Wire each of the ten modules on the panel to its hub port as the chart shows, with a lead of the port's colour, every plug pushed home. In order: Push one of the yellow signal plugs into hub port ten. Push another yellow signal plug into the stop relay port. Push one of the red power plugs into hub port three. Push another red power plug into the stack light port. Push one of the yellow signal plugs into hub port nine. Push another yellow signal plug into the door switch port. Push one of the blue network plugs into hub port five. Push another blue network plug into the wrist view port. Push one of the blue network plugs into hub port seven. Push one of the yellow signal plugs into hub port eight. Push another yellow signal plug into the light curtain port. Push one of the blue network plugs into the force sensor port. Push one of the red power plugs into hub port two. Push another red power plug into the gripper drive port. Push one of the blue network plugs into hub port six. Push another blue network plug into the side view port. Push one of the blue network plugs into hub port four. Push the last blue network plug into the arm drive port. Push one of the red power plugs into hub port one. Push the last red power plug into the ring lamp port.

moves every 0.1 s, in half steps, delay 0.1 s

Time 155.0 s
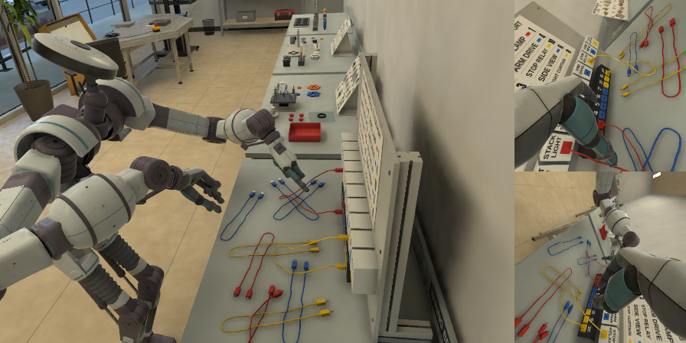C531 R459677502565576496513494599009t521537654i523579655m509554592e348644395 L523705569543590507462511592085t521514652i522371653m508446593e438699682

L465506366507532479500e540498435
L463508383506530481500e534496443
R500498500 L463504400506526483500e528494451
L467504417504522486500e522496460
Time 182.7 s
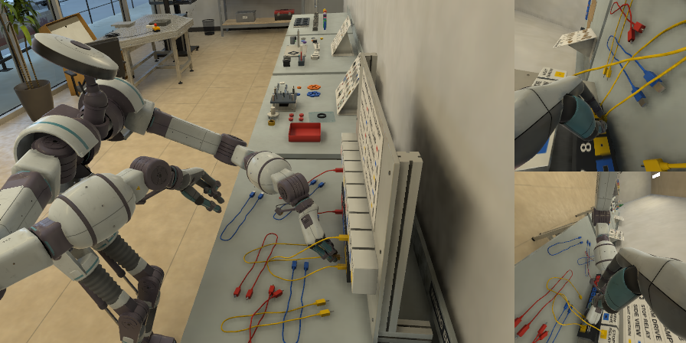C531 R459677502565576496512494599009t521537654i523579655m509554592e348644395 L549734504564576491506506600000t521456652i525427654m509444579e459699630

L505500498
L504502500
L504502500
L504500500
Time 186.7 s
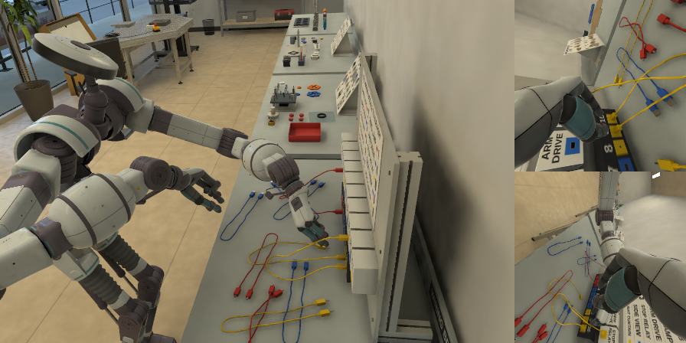C531 R459677502565576496512494599009t521537654i523579655m509554592e348644395 L541717505565576491506506600007t521462653i524422654m509447587e461694635

R530520511 L457448542m500500503
R549532518500504500500 L463462562m500499502
R567542526500506500500 L470474583501502503500m500499502
R581548530500508500500 L476480599m500499502
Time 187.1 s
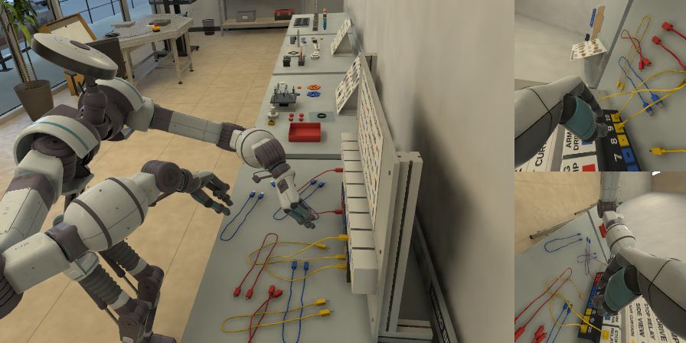C531 R467682505564576495515494599009t521537654i523579655m509554592e355648396 L530704516565576491506507600008t521463653i523422655m509447591e460692645

R588554533498508499500 L477484606m500499502
R588556533498510499500e595550532 L476486608499502502500
R586554532498510499500e588544533 L476486608500504500500
R587554530499508497500 L474484607
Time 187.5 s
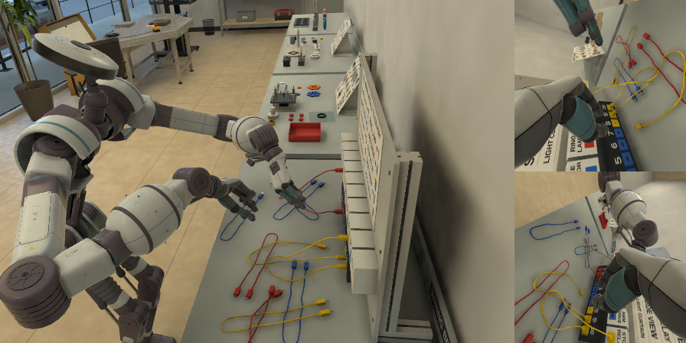C531 R486693512563577491521494598009t521537654i523579655m509554592e376659401 L525701538565576490508507599008t521463653i523422655m509446593e454690666

R589556531501508498500 L475486605501502503500e454470598
R589556531501508498500 L477486606
R589554531499510497500 L479484607501502503500
R587556530498510499500 L476486608
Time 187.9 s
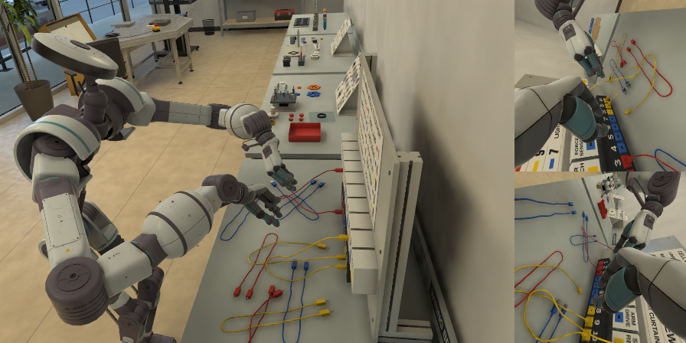C531 R505705518563577488527494596009t521537654i523579655m509554592e393668410 L519697560564576489510506599008t521463653i523422655m509446593e444685687

R586556532498508499500 L476484608499504502500
R589554531499508497500 L474486607
R587556530499508497500e560538557 L477486601
R584556529501508498500e557534558 L480488590
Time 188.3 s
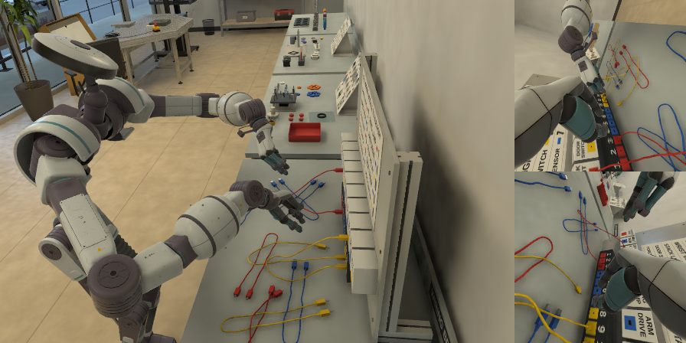C531 R524717525562577483533494594009t521537654i523579655m509554592e407678422 L513694583564576488511506599008t521463653i523422655m509446593e429677706

R574552526501508498500e548532554 L486490570501502503500
R559548520499506497500 L490492546
R541538512499504497500 L495496526
R522526505 L498500510500500500500
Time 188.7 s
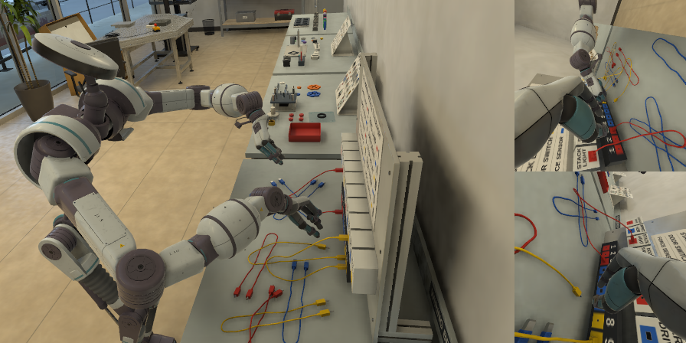C531 R538728530561577480537494593009t521537654i523579655m509554592e418684433 L510692596563576487512506599008t521463653i523422655m509446593e418671717

R508512501
hold
hold
R500500500
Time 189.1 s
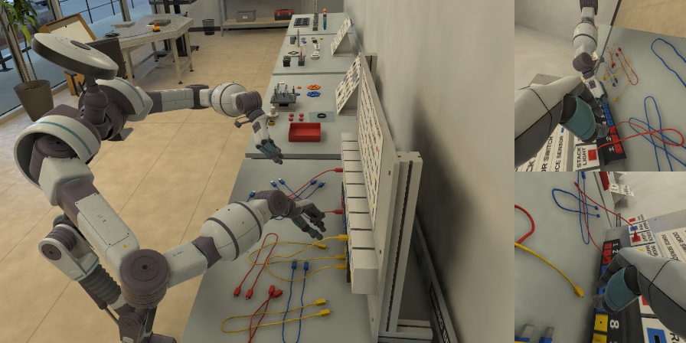C531 R540730531561576480538494592009t521537654i523579655m509554592e419687436 L510692596563576487512506599008t521463653i523422655m509446593e417670718

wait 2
R500510500
R500522500500502500500
R498536499
R500544500
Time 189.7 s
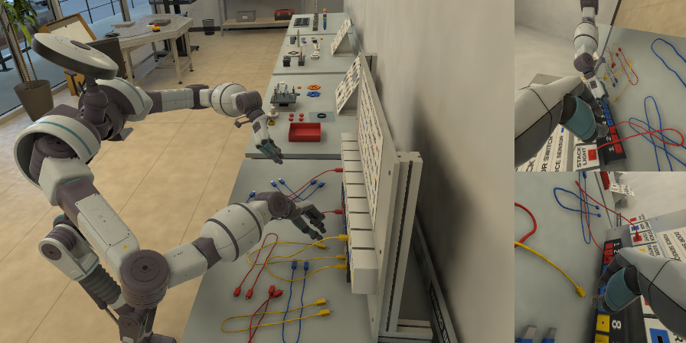C531 R540733531561577480538494592009t521537654i523579655m509554592e419688436 L510692596563576487512506599008t521463653i523422655m509446593e417670718

R500546500
R500542500
R500528500
R499514502
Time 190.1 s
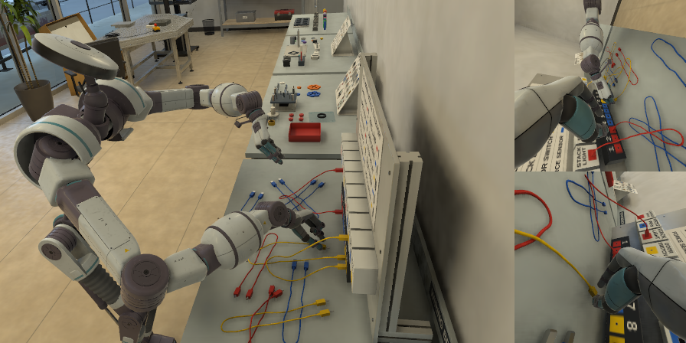C531 R540742531561577479539494592009t521537654i523579655m509554592e417693438 L510692596563576487512506599008t521463653i523422655m509446593e417670718

hold
hold
R500502500
hold
hold
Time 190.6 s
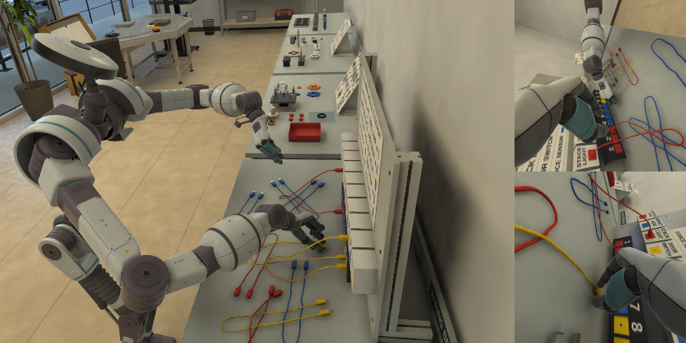C531 R540744531561576479538494592009t521537654i523579655m509554592e417694438 L510692596563576487512506599008t521463653i523422655m509446593e417670718

hold
Rt501505500i501496500
Rt501507500i501494500
Rt501507500i501494500
Rt500507500i500494500
Rt501506498i500494498
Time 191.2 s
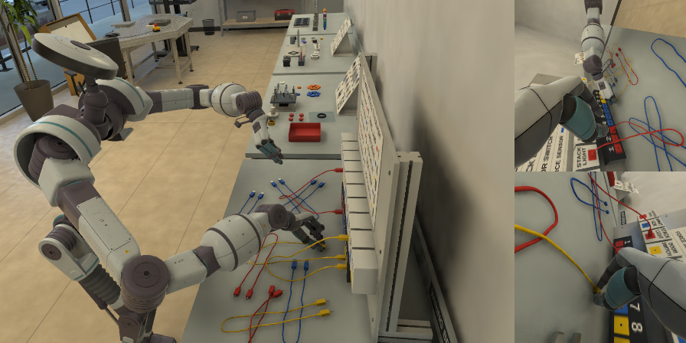C531 R540744531561576479538494592002t521542654i524575656m509554592e417694438 L510692596563576487512506599008t521463653i523422655m509446593e417670718

Rt502513495i502487495m500500497
Rt502514495i502487495m500499496
Rt502510497i502490497m500500496
Rm500500496
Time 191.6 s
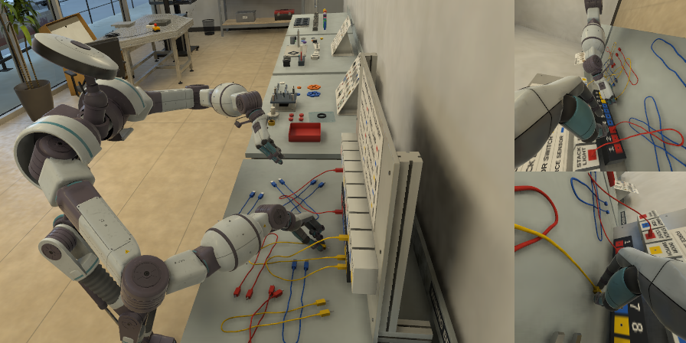C531 R540744531561576479538494592000t521543653i524573655m509553589e417694438 L510692596563576487512506599008t521463653i523422655m509446593e417670718

Rt502510497m500500496
Rm500500496
hold
Rm500500496
R500498500
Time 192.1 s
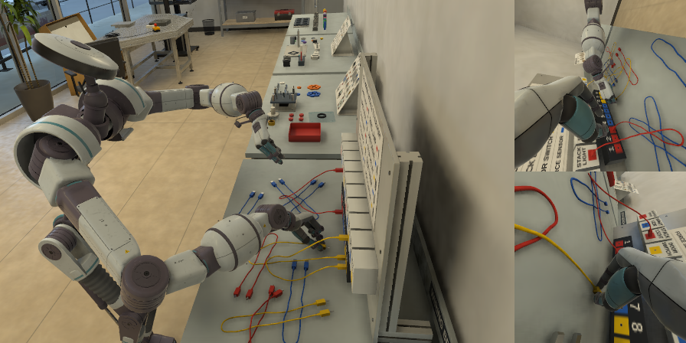C531 R540744531561576480538494592000t521543653i524573655m509554584e417694438 L510692596563576487512506599008t521463653i523422655m509446593e417670718

R500492500
R501478503m500501498
R501462507
R503444519500498500500
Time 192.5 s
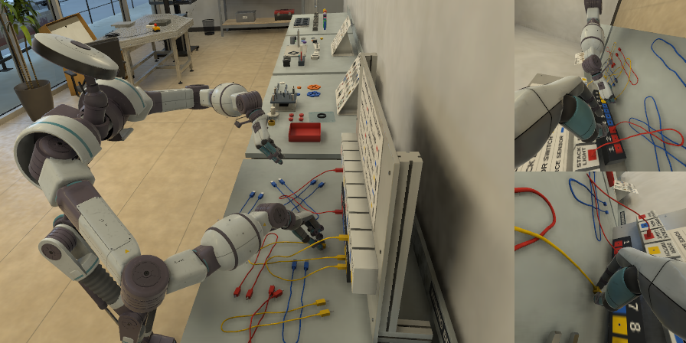C531 R540742531561576479538494592000t521543653i525573655m509554580e417693438 L510692596563576487512506599008t521463653i523422655m509446593e417670718

R504432530500494500500m500501499e527462503
R506424544500492500500t502511497i501489497
R508426556499490502500t502510497i501490497
R508430565501488503500
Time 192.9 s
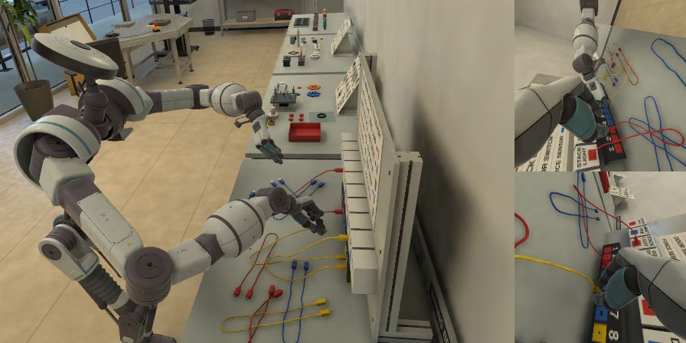C531 R541728537562576482535494593001t521543653i524573655m509555579e422686439 L510692596563576487512506599008t521463653i523422655m509446593e417670718

R510434570502486501500
R511438573500486500500
R511436577500486500500 L500500500
R513438574500486500500
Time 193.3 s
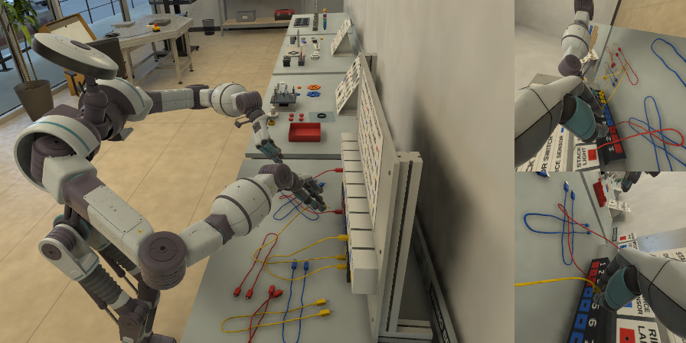C531 R543714552563576488526494596001t521543653i524573655m509556579e431680446 L510692596563576487512506599008t521463653i523422655m509446593e417670718

R512442571502486501500e541462540
R517454560502488501500
R526468545500490500500
R532490527500494500500t502512496i502488496
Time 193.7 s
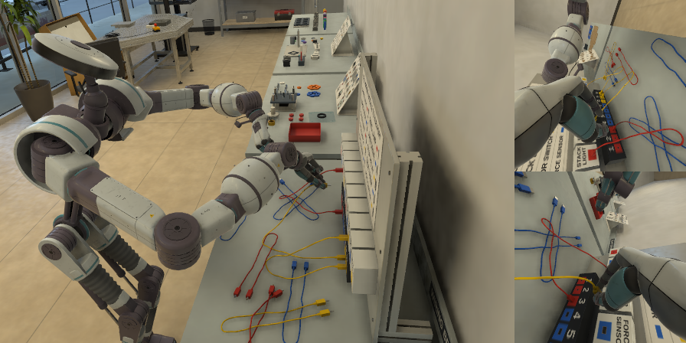C531 R545703566564577494517494598001t521543653i524573655m509556579e440672455 L510692596563576487512506599008t521463653i523422655m509446593e417670718

R535502511t502511497i502489496
R530512500t502514496i502487495
R521510496t502510497i501491497
R510506498
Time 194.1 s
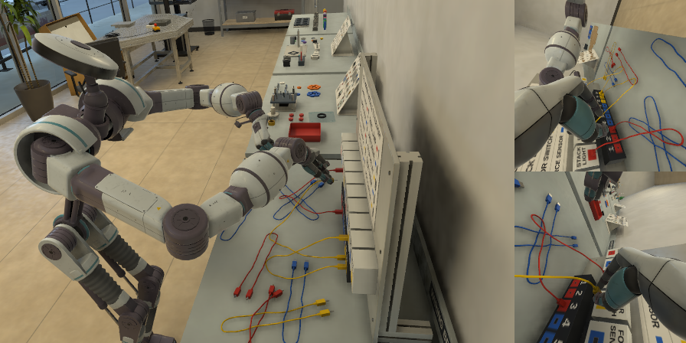C531 R552701571564577496514494599001t521543653i524573655m509556579e444671461 L510692596563576487512506599008t521463653i523422655m509446593e417670718

R503502499
hold
hold
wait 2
R505498502500502500500
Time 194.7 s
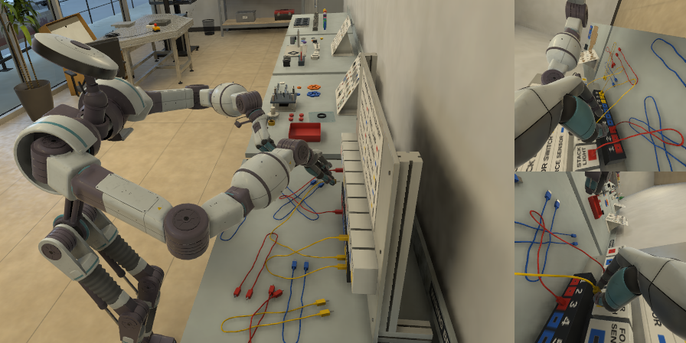C531 R554702571564577496513494599001t521543653i524573655m509556579e444671461 L510692596563576487512506599008t521463653i523422655m509446593e417670718

R512498503501506503500
R510498502
R507500499
R508500497
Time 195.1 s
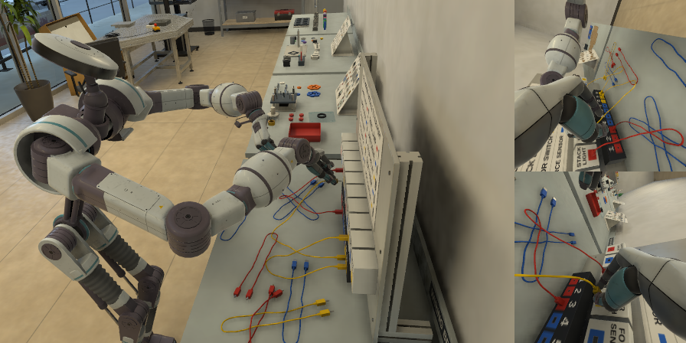C531 R555702571563577495516494598001t521543653i524573655m509556579e445671463 L510692596563576487512506599008t521463653i523422655m509446593e417670718

R510500498
R507500499
R506500501
hold
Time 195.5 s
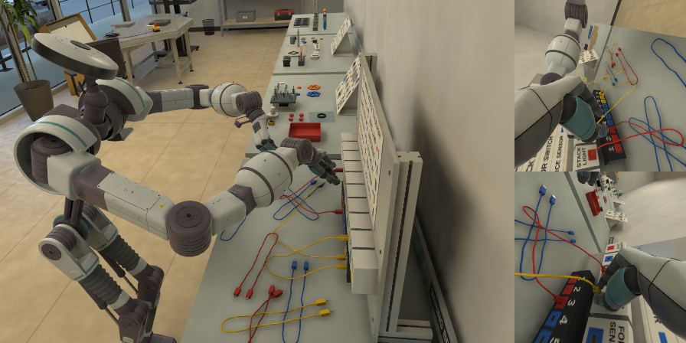C531 R557702571563577495516494598001t521543653i524573655m509556579e445671464 L510692596563576487512506599008t521463653i523422655m509446593e417670718

R504498500
R504500500
R504500500
hold
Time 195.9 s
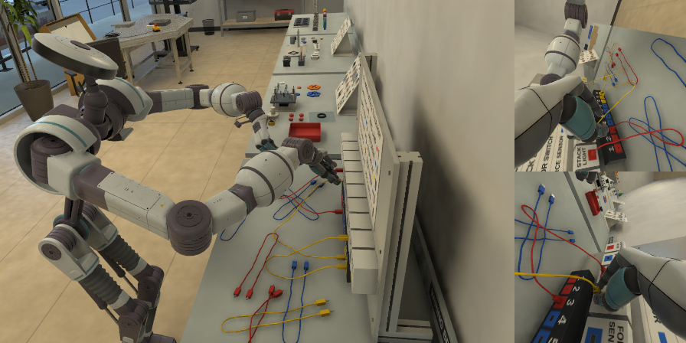C531 R558702571563577495516494598001t521543653i524573655m509556579e446671464 L510692596563576487512506599008t521463653i523422655m509446593e417670718

Rt502511497i502489497
R503502499t502514496i502487496
Rt502516495i502485495
Rt502518494i502483494
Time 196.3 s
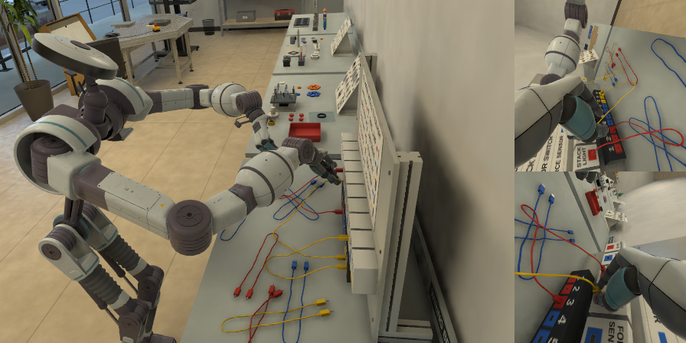C531 R558702571563577495516494598001t521543653i524573655m509556579e446671465 L510692596563576487512506599008t521463653i523422655m509446593e417670718

Rt502520493i503481493
R504500500t503522493i504479492
R509502500
R514502498
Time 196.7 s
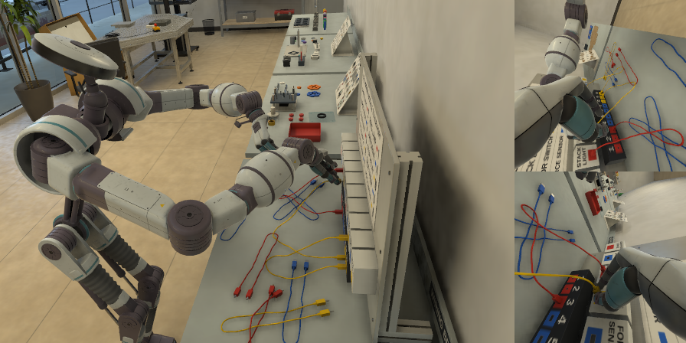C531 R558702571563577495516494598000t521544653i525573655m509556579e446671465 L510692596563576487512506599008t521463653i523422655m509446593e417670718

R517504497
R519504497
R521506496
R524506495
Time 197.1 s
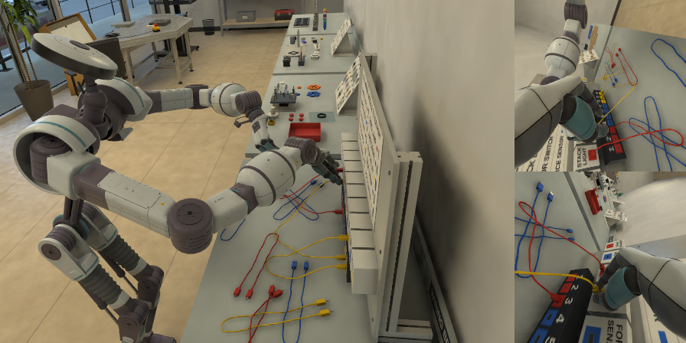C531 R560702571563577495516494599000t523544653i525573655m509556579e447671466 L509691596564576487512506599008t521463653i523422655m509446593e417670718

hold
R514508498
R508508497
R503506499
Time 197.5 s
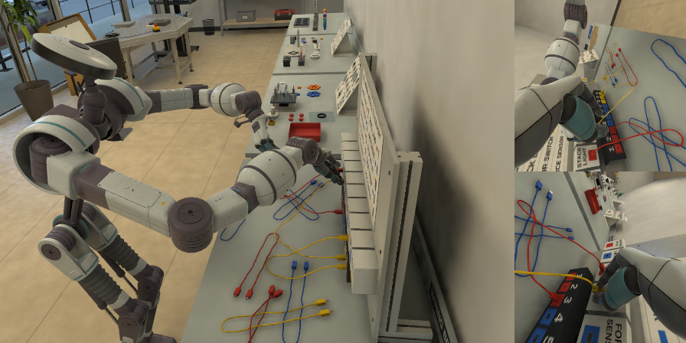C531 R561702570563577495516494599000t523544653i526572655m509556579e447670467 L509691596564576487512506599008t521463653i523422655m509446593e417670718

R500506500
R500504500
hold
hold
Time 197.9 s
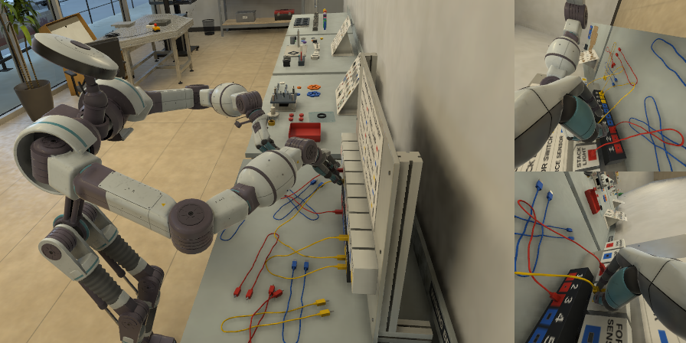C531 R561702570563577495516494598000t521544653i525573655m509556579e447671466 L510692596563576487512506599008t521463653i523422655m509446593e417670718

Rt501511497i501489497 L508506506500496500500
Rt501500500i500499500 L517514512500490500500
R497498501t500499500i500501500 L529526519500480500500
R493492501 L540534529500470500500
R485482500t501500500e498486486 L551544538500462500500
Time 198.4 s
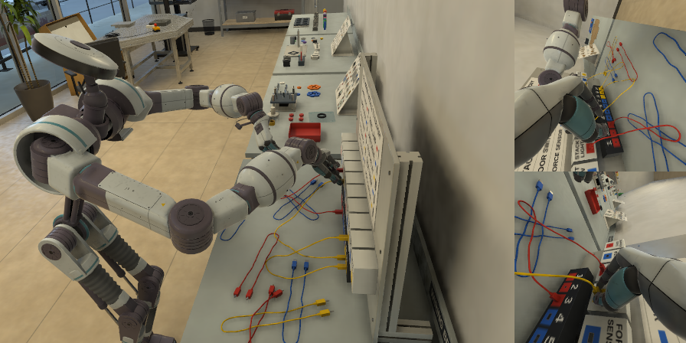C531 R560702570563577495516494598003t521542654i525574655m509556579e446671466 L513695599564576492504506600008t521463653i523422655m509446593e416671718

R473472497t500499500i500501500 L557550543501458498500
R457472483t500496500i500504500 L559552544503456499500
R447480467i499504500m500499506 L561552545503454499500
R440486449m500500507 L564550544501454498500e514538473
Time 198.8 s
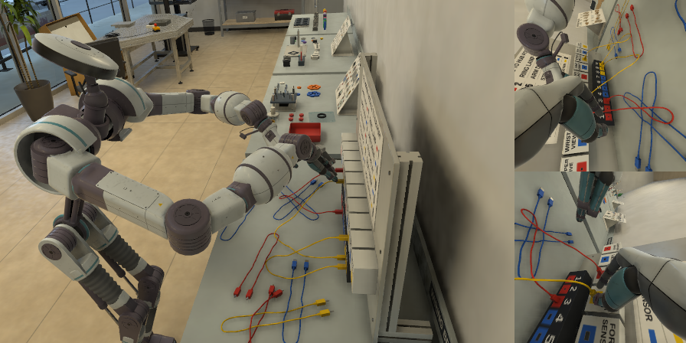C531 R556698570563577495516494598004t521541654i525575655m509556579e445668461 L524703607564577508479506598008t521463653i523422655m509446593e417677716

R435492434499498502500i499501500m500500507 L564552544501454498500e518540471
R433496424m499500507 L564550544501454498500
R435498421m499499506 L564554544503454499500
R437494419500498500500m500499504e435492421 L564550544503456497500
